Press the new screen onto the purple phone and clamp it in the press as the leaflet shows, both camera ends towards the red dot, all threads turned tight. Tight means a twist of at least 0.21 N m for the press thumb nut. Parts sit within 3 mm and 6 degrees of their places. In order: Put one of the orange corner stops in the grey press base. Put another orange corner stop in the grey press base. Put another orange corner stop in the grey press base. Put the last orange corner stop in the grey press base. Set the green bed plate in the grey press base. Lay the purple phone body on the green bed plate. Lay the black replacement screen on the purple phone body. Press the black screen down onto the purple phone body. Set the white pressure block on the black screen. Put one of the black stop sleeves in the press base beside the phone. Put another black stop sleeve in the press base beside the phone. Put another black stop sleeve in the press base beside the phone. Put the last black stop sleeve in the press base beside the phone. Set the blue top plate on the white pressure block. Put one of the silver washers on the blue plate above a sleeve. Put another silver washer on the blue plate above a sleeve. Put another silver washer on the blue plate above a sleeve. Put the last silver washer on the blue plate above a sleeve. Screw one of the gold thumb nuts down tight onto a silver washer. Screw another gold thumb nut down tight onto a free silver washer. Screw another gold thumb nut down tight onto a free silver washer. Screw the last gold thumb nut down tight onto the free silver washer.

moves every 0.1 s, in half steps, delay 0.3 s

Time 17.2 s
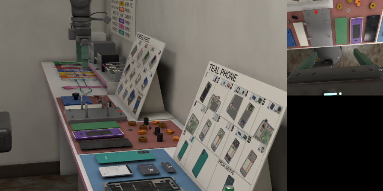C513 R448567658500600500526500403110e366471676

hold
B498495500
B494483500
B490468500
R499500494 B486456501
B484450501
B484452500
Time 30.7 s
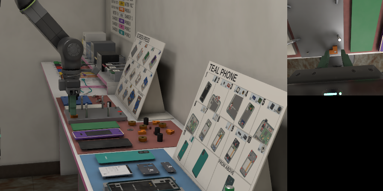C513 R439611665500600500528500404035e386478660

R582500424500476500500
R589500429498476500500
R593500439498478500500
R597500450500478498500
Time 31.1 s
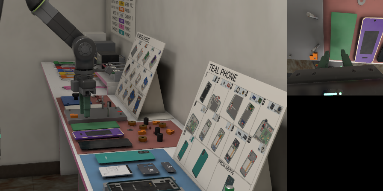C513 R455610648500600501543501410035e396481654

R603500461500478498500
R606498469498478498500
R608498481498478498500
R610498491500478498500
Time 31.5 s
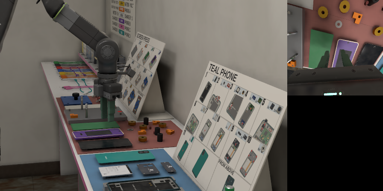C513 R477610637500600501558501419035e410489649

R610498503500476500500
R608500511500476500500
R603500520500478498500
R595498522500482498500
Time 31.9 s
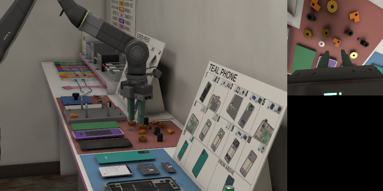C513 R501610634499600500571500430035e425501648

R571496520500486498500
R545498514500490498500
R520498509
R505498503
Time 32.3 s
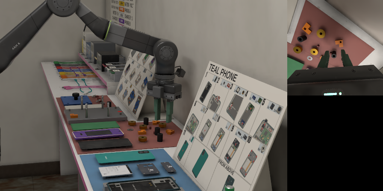C513 R521611638499600500581500441035e437515650

hold
hold
hold
hold
hold
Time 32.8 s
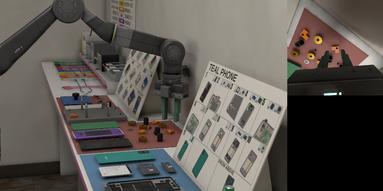C513 R524610639500600500582500442035e438517650

R498498498
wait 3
R498514500
R498530500
R498538500
R498534500
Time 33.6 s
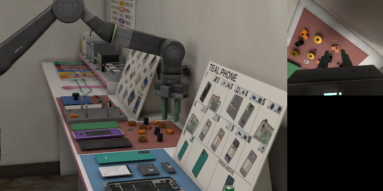C513 R524611639500600500582500442035e439518650

R498528500
R498520500
R498508500
hold
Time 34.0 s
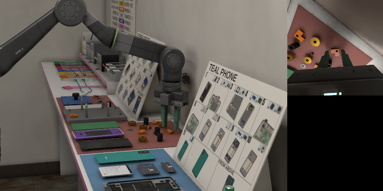C513 R524619639500600500582500442035e441521650

R498498500502500500465
hold
hold
hold
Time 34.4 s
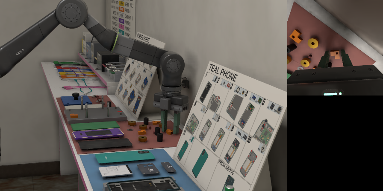C513 R524621639500600500582500442035e441521650

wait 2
R494482503500502500500
R485466509500508500500
R459462523500518500500
R432470541500526500500
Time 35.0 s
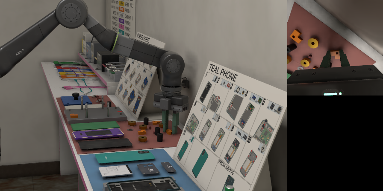C513 R524621639500600500582500442025e441521650

R416476555498532500500
R414484562498534500500
R415490568500534500500
R417492572502534500500
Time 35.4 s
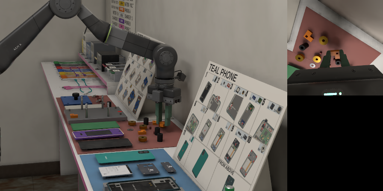C513 R514614645500600500572500431025e431508654

R420494575500536502500
R424496576500536502500
R432498577500534500500
R442498571502530500500
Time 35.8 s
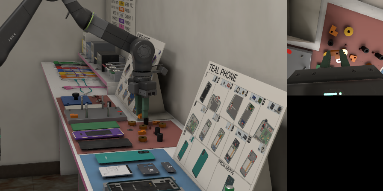C513 R496612660501600500551500414025e419498662

R457498556502522500500
R472498537500514502500
R487498519500508502500
hold
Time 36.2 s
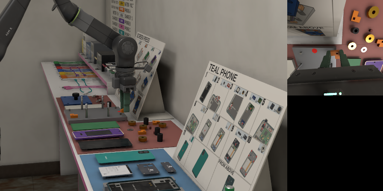C513 R482612676501600500530500404025e411493668

R498498498
hold
R498500498
R498508498
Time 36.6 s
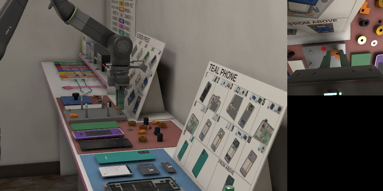C513 R480611680500600500524500403025e410492669

R500514498
R500514498
R500510498
R498508498
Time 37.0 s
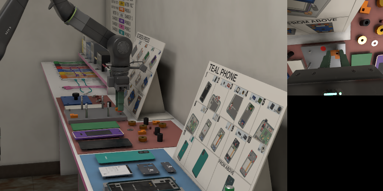C513 R480613680500600500525500403025e411493670

R498508500
R500512498
R500508498
hold
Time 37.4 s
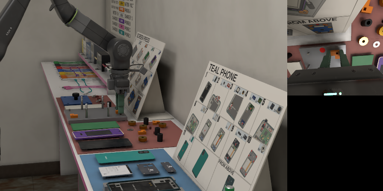C513 R480615680500600500525500403025e412494670

hold
R500500498500500498510
hold
R500500498500500500500
hold
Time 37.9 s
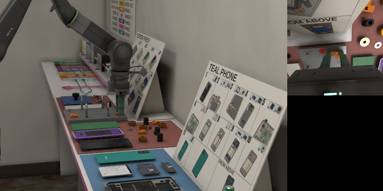C513 R480616680500600500525500403025e413494670

hold
hold
hold
hold
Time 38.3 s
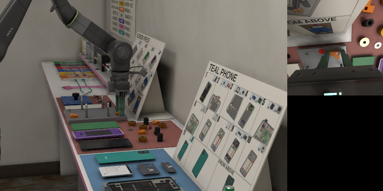C513 R480617679500600500525500403035e413495670

R499482496500506500500
R504466489500518500500
R514466465500540500500
R524478441500560500500
R530490430500570500500
R532496427500574500500
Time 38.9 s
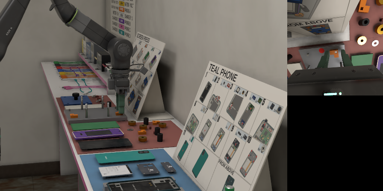C513 R481612678500600500515500401035e411493668

R532498427500574500500
R532498427500574500500
R531500425500574500500
R531500425500574498500
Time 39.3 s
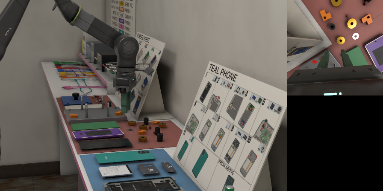C513 R488610662500600500463500407035e416494660

R532498427498574498500
R530498430498570500500
R524500443500558500500
R517498458500542500500
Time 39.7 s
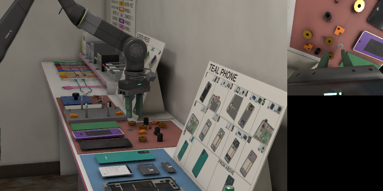C513 R495610646500600500419500441035e421497653

R509498480500522500500
hold
R498498500500500498500
hold
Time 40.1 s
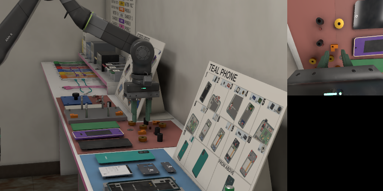C513 R500610635499600500403500476035e424500648

hold
R498514502
R498530502
R498538502
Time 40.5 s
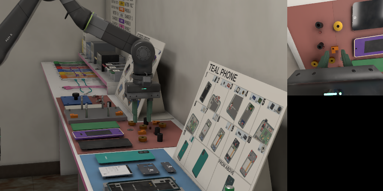C513 R500610635500600500403500477035e424500648

R498536500
R496530501
R498520500
hold
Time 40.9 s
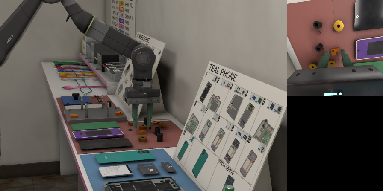C513 R500617635500600500403500477035e427503648

R498500500
R498498500500500500465
hold
hold
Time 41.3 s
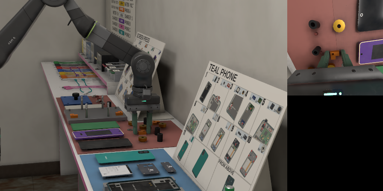C513 R500621635500600500403500477035e428504648

hold
hold
hold
hold
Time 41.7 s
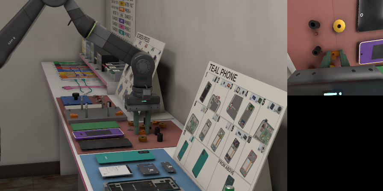C513 R500621635500600500403500477025e428505648

hold
R496478503500492500500
R495460507500484500500
R482454524500470500500
R470462546500456500500
R458476570498444500500
R449490588500436500500
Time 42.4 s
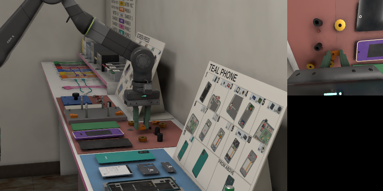C513 R498614637500600500406500465025e424501649

R448498597500432500500
R450498598500432500500
R457500601500432500500
R459498601500432500500
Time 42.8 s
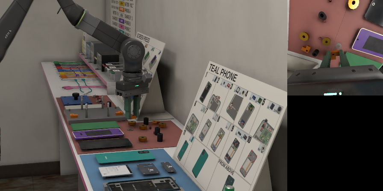C513 R489611655500600500432500427025e416495658

R463498602502434500500
R468498603502434502500
R473500598500436502500
R478500591500442500500
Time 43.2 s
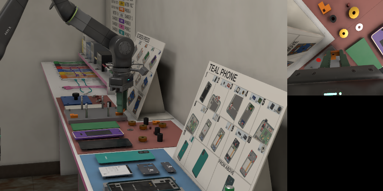C513 R480611677501600500477500403025e410492668

R484500568502456500500
R492498544502472500500
R495498519500486500500
R497498505500496500500
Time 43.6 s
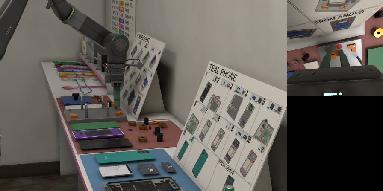C513 R476612696500600500519500402025e407493677

hold
R500498498
hold
hold
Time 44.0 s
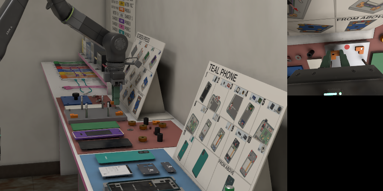C513 R475612699500600500525500403025e407493679

R500506498
R500514498
R500514500
R500510500
R498508498
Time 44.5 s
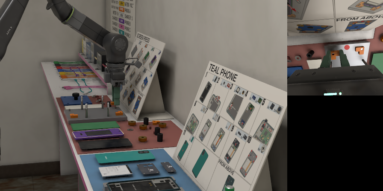C513 R475613699500600500525500403025e408494679

R498510498
R498512500
R500506502
R500500502
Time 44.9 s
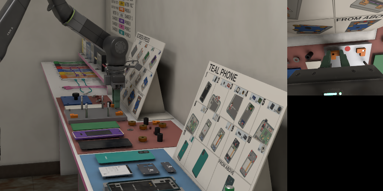C513 R475615699500600500525500403025e409495680

hold
hold
R500498500
hold
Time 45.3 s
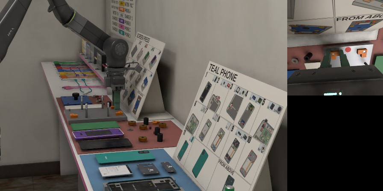C513 R476616699500600500525500403025e410496680

hold
hold
R498498498
hold
hold
hold
R500498500500500500510
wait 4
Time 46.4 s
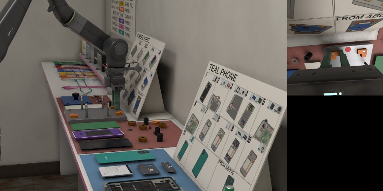C513 R476616699500600500525500403025e409496680

hold
R498482498500500500533
R499464494502502498500
R495452470501504496500
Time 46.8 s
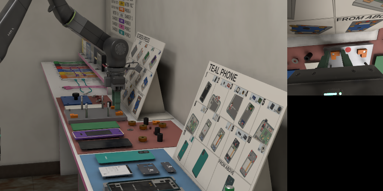C513 R476616699500600500525500403035e409496680

R491450441501506494500
R495460416501508494500
R503474400501510494500
R518488397501508494500
